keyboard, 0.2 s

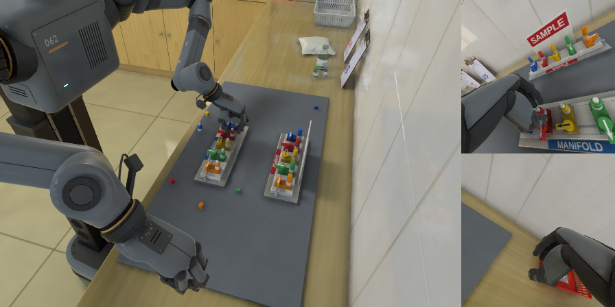R -83 505 247, 1 100 0, 93 -1 -37, 28, tips 17 24 123, 25 68 125, 6 69 124, -13 40 67. L 7 674 830, 0 100 -1, -99 0 -12, 23, tips 17 -27 123, 25 -66 124, 6 -66 124, -13 -40 66. Base. Camera 755, 0 69 72, 100 0 0

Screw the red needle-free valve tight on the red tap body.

L> f1 q24
